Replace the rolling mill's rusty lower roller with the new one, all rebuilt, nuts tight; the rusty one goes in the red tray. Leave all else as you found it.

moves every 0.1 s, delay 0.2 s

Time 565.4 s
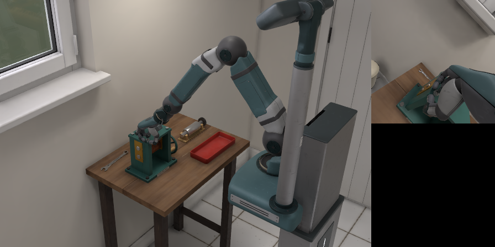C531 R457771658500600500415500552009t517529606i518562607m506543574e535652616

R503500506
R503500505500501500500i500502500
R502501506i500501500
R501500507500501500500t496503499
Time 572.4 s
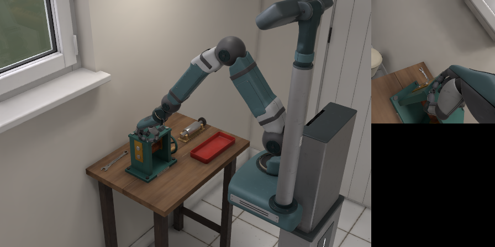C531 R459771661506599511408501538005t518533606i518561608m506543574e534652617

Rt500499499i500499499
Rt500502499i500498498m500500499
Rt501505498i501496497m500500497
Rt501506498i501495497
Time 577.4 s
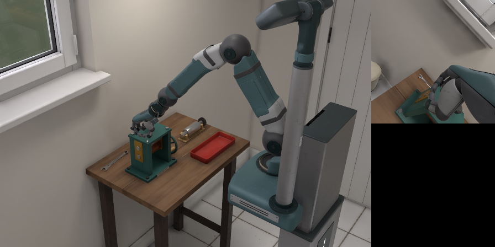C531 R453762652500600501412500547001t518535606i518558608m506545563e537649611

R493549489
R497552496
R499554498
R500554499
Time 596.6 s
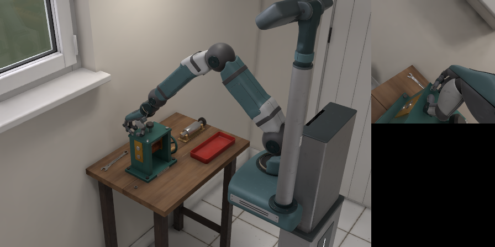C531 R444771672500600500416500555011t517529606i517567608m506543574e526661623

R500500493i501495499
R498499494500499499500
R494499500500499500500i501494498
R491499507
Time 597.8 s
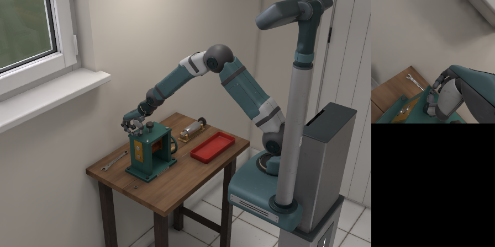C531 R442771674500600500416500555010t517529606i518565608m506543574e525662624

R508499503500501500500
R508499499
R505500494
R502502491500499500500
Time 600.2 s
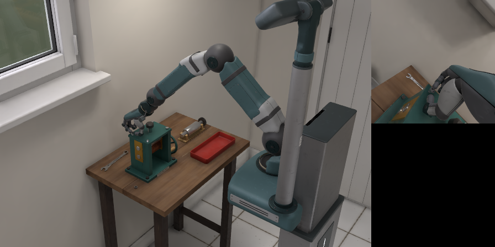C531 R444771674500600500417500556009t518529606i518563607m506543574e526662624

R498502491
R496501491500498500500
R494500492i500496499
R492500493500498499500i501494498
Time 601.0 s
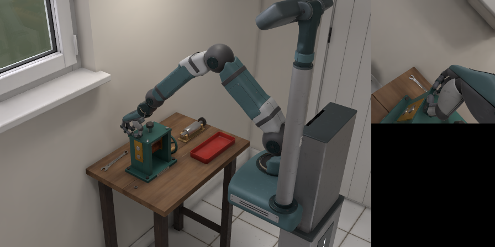C531 R441771671500600500415500553010t518529606i518563607m506543574e525661622

R504500506i499502501
R502500502
R500500501500500500500
hold
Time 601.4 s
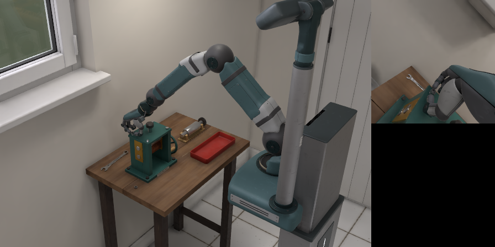C531 R442771674500600500416500555010t517529606i518564608m506543574e525662624

R501500501
R503500503500501500500
R505499506
R507499504500501500500
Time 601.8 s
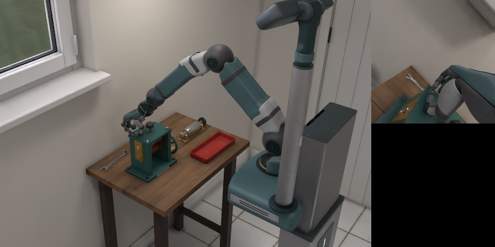C531 R442771674500600500417500555010t517529606i518564608m506543574e525662624

R509499499
R506500493
R502501491500499500500
R498501491500498500500
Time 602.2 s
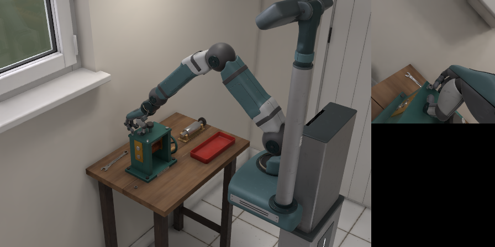C531 R446771675500600500417500556010t517529606i518564608m506543574e527661624

R496501491
R493500491500498499500i501496498
R491500492500498499500i501494498
R491500498i501494498
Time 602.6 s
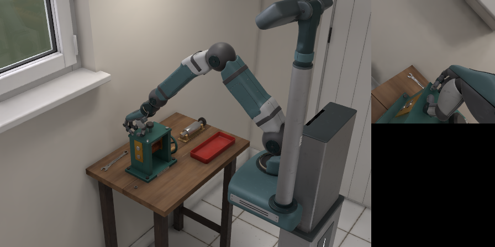C531 R444771672500600500416500555012t517529606i517569609m506543574e527660623

R492500503
R499501508500501500500i500500499
R504501510i500501500
R504500507500501500500
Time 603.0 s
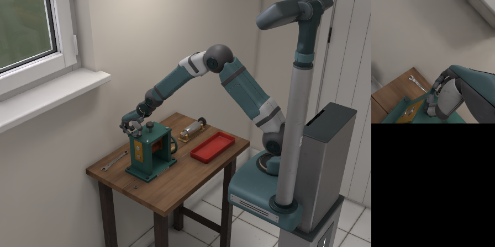C531 R441771671500600500416500553009t518529606i518563607m506543574e525662623

Ri500501501
hold
hold
R500500500502497499500
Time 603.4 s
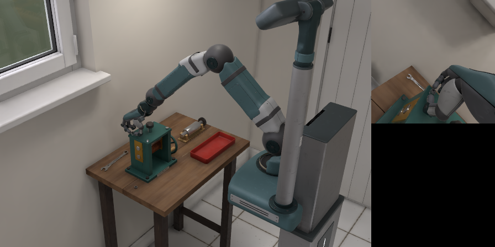C531 R442771674500600500416500555010t517529606i518564608m506543574e525662624

R500500500504494498500
R500500500505491497500
R500500499506489496500
R499500499507488495500
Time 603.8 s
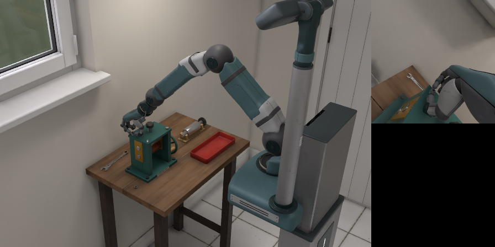C531 R442771674502600504413500550010t517529606i518564608m506543574e525662624

R499500500507488496500
R500500500506491497500
R500500500504494497500
hold
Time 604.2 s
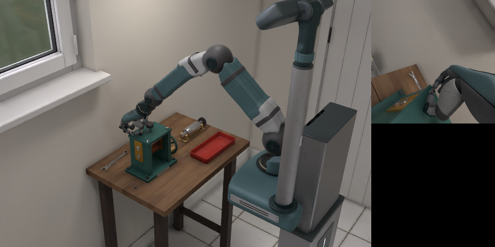C531 R442771674507599515406501534010t517529606i518564608m506543574e525662623

hold
R500500500500500500500t500505500i500495500
hold
Ri500495500
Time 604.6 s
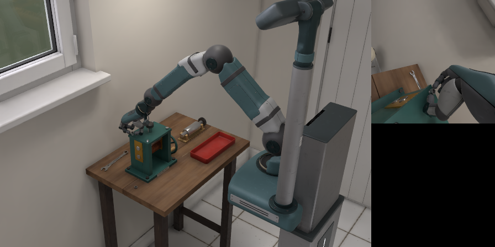C531 R442771674508598517405503530010t517529606i518564608m506543574e524663623

Ri500495500
Rt500497500i501495500
Rt500498500i500499500
Rt500501498i500498498m500500499
Rt501505497i501496497m500500497
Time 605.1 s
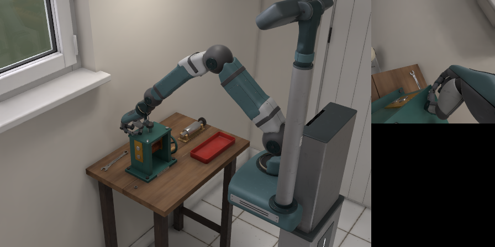C531 R442771674508598518405502530004t517532607i518558608m506543574e524662623

Rt501506497i501495497
Rm500500497
Rt500505499i501494498m500500497
R500500499502497499500m500500497
R500500499504493498500t500505498m500500497
R500500499505491497500m500500497
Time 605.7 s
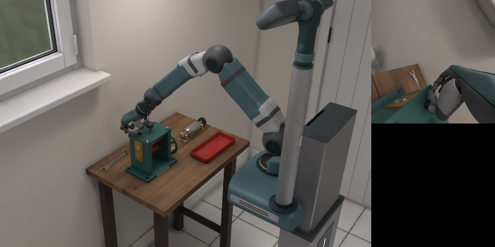C531 R442771674508598518405503530001t518534606i519557607m507543569e524663623

R500500499505491496500
R500500500505491496500m500500497
R500500500506491496500
R500501499506490496500
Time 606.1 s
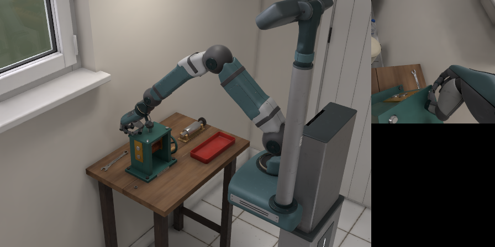C531 R442771674510596526402505518001t518534606i519557608m507543566e524662623

R500501499506491496500m500501498
R501501499505492497500
R501501499504493497500
R501501500503494497500
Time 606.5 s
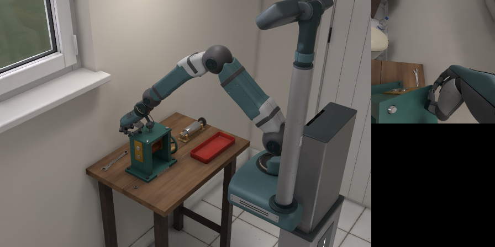C531 R442770675510593536401509505002t518534606i519557608m507544563e524662622

R501501500503494498500
R501501499503494498500
R501501499503494498500
R500501500503494498500
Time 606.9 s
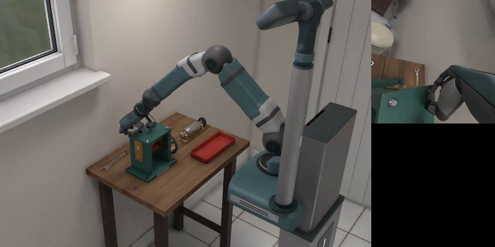C531 R442770675510590542401512497002t518534606i519557608m507544563e524662622

R501501500503494497500
R501500500503494497500
R501500500503495498500
R501500500503495498500
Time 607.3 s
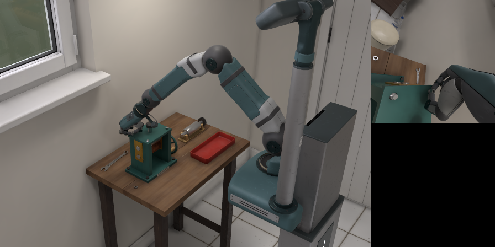C531 R442770675509588547402516489002t517534606i519557608m507544563e524662622

R501498500503495498500
R501496500501499500500
R501494500498504502500
R500494500495508503500
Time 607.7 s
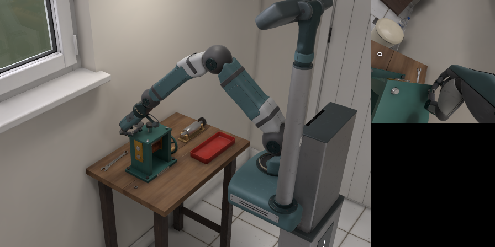C531 R442769675508585551403519483002t518534606i519557608m507544563e524662621

R500495501494510503500
R500496501493511504500
R500496501493511504500
R500496500493511504500
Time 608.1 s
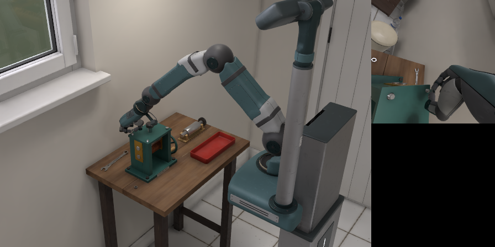C531 R442767675510589544401514494002t518534606i519557608m507544563e525661621

R500496500493511505500
R501496501493512505500
R501495501493512504500
R500495502493512505500
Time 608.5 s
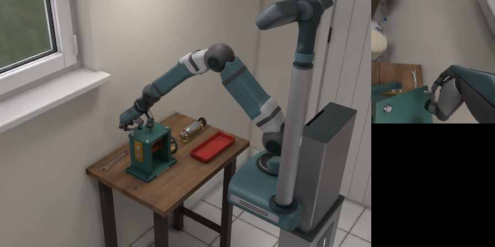C531 R442766674511594532401508510002t518534606i519557608m507544563e526660621

R501495502492514505500
R501495502491515505500
R501495502491515506500
R501495502492515506500
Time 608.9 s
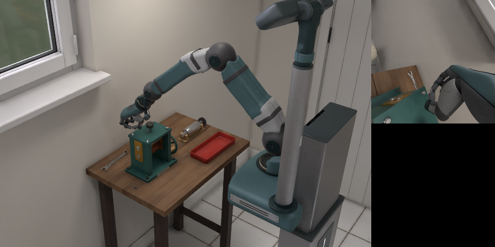C531 R442764675509598519404503529002t518534606i519557608m507544563e527660621

R500495499492514506500
R494496484492509505500
R487498467494504504500
R484502456496498502500
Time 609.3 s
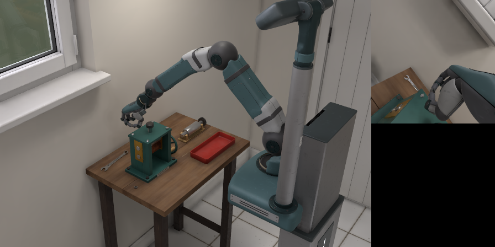C531 R442762674503600505412500548002t518534606i519557608m507544563e528659621

R483509454499493500500
R486525463500493500500
R490540475500495500500
R494549487
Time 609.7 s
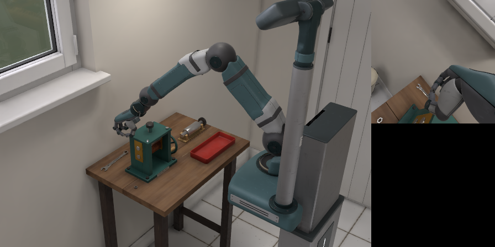C531 R435764656500600500410500544002t518534606i519557608m507544563e526658616

R498553495
R500554498i501493496m500501500
R500553499
R500553500
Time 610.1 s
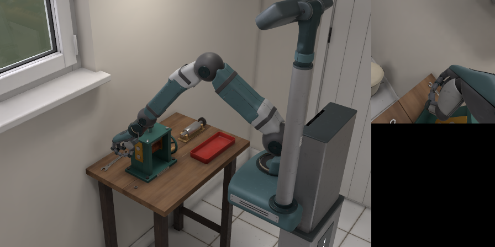C531 R434786651500600500409500541002t518534606i519557608m507544563e517667617

R500551500
R500543500
R500532500
R501522500
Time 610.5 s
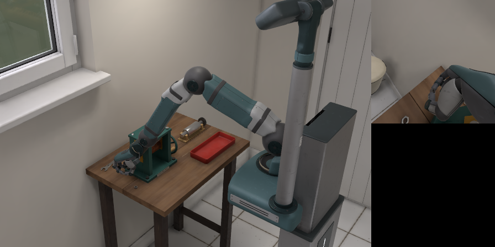C531 R433809651501600500409500541002t518534606i518557608m507545563e508682621

R500515500
R500508500
hold
hold
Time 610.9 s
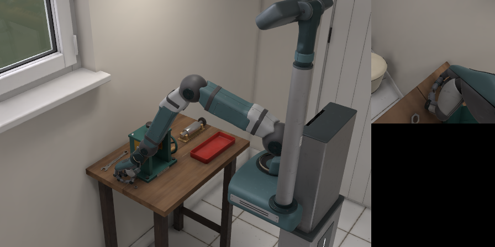C531 R433817651500600500409500541002t518534606i519557607m507545563e504690623

Rt500502499i500497499
Rt500499500i500499500
Rt500498501i500502500
Rt500496501i500504500
Rt500495500i500505500
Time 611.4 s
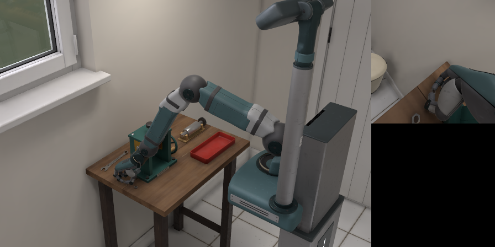C531 R433817651500600500409500541003t518534606i518557607m507545563e504690623

Rt500496499i499504500
Rt500497499i499503500
hold
Rt500501500
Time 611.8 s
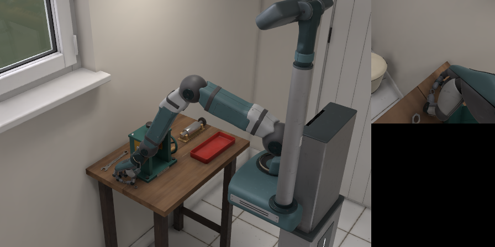C531 R433818651500600500409500541009t517529606i518561607m507545563e504691623

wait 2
R500488501
R500475501
R500463500i500501500m500499504
R500455500t500500501m500498507
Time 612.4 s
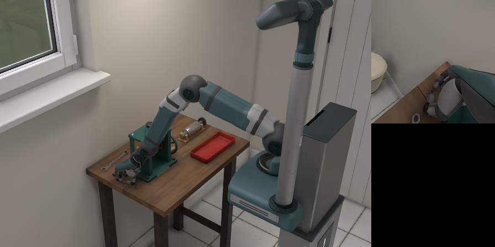C531 R433816651500600500409500541010t518530606i518563607m507545563e505689623

R500450500i500501501m500498507
R501448501m500499507
R501448501
R500448500
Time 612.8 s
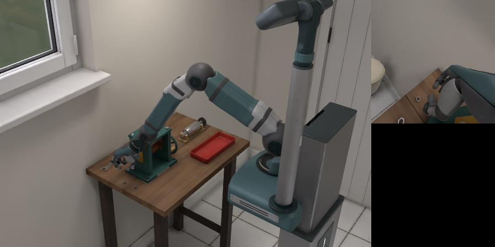C531 R433797651500600500409500541009t518530606i518564607m507543569e511676620

R500448500m500501502
R501449502
R506453510500502500500
R512459520500505500500
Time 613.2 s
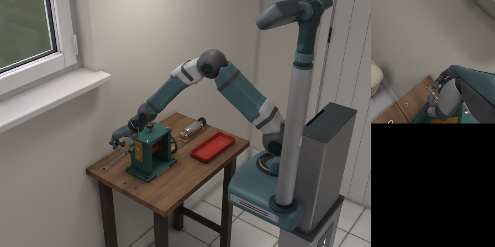C531 R434775651500600500409500541009t518530607i518564608m507543573e521662616

R518471532499507500500
R523483540500509499500
R525491544500509500500
R527494545500509500500
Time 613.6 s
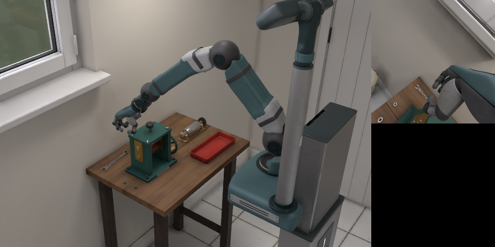C531 R438757659500600500412500547010t518530607i518564608m507544574e530655615

R528496546500509500500
R527499546500509500500
R527506546500509500500
R526514543500509500500
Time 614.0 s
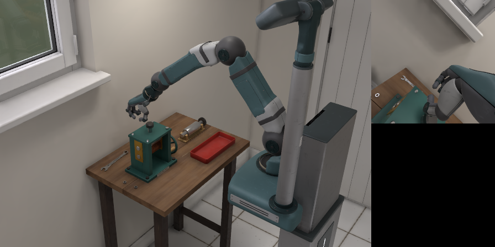C531 R449754678500600500419500559010t518530607i518564608m507544574e535654620

R521526534500507500500
R514534523501504500500
R508533512
R503525505500501500500
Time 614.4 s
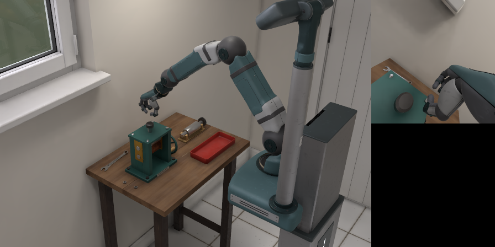C531 R459760695500600500427500569010t518530607i518564608m507544574e535657628

R502513501
R501504500
hold
hold
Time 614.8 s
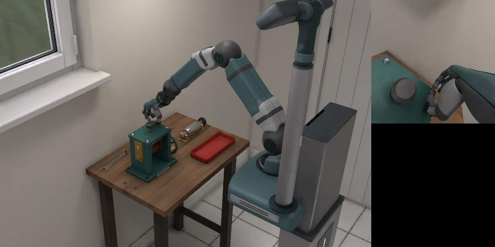C531 R461771698500600500429500570010t518530607i518564608m507544574e533662633

R505499505500501500500
R509498508500502500500
R509498502
R507499494
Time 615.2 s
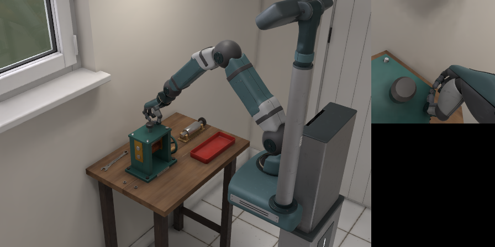C531 R462771699500600500429500571010t518530607i518564608m507544574e533662633

R503501492500499500500
R499502493
R496502496500499500500
R495502495
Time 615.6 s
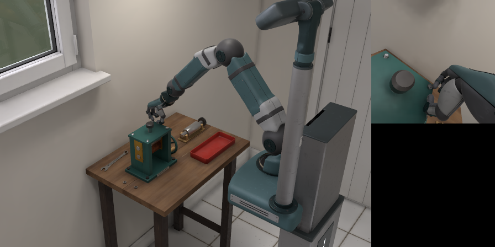C531 R465771698500600500430500571010t518530607i518565608m507544574e535661633

R494502494500498499500i500499499
R495502493
R498501493500499500500i501497499
R500501493500499500500i501496499
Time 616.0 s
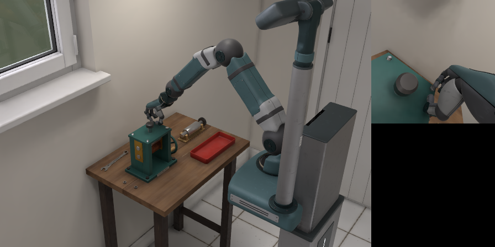C531 R463771697500600500429500570011t518530607i517567608m507544574e534661632

R499500494
R496499496i501493498
R490499505500499500500
R486500514
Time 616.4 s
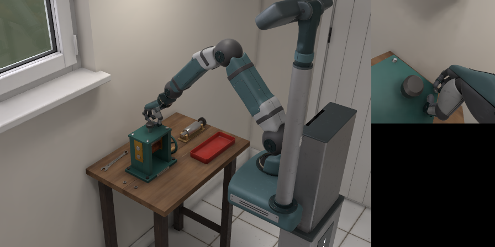C531 R462771694500600500428500569012t518529607i517568609m507544574e533660631

R490501515500501500500i500501500
R498501510i499502501
R504501505
R505502505500501500500t497502499
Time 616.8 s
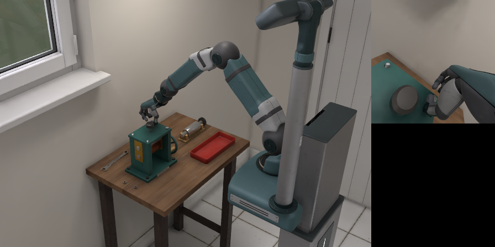C531 R457771698500600500428500569010t519528607i518562607m507544574e531664633

R505502506i500501500
R505502507500501500500t494502499
R503502508500501500500
R502502509
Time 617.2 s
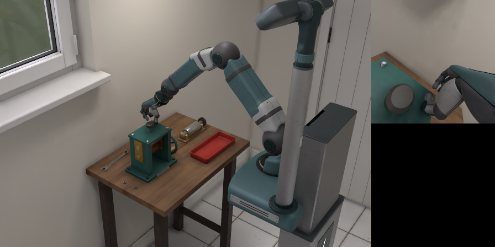C531 R459771699500600500428500570011t524528607i518564608m507544574e532664634

R503502510500501500500t490504498
R504501509t490506497
R507500497t492506496
R513499483t499501499
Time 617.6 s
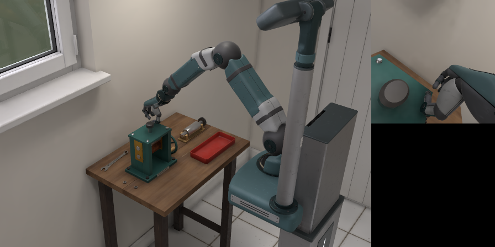C531 R461771702501600500430500571013t519526608i518564608m507544574e532664635

R510500483t502499501
R501502490500499500500t504498501
R495502496
R494502495
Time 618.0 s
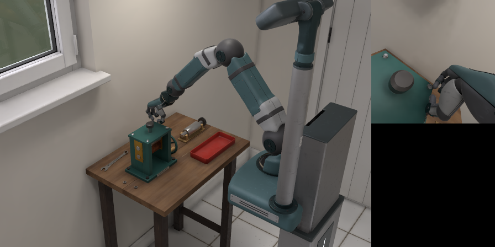C531 R465770698500600500430500571009t515531605i518565608m507544574e535661633

R495502494500499500500
R497502494i500497499
R499501494500499499500
R500501494500499499500i501496499
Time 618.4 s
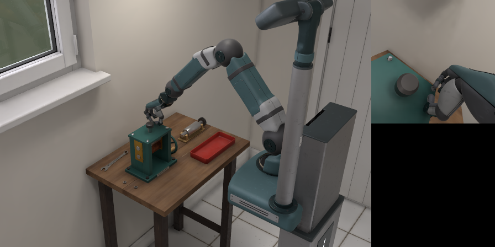C531 R463771696499600500429499570011t517530606i517567608m507544574e534661632

R499500494500499499500i501495499
R497499495500499500500i501494498
R490499505i501493498
R485500515
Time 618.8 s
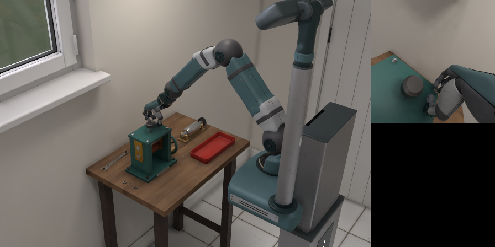C531 R462771695500600500428500569012t517529606i517568609m507544574e533660631

R490501515i500501500
R499502509500501500500
R504501505
R504502505500501500500
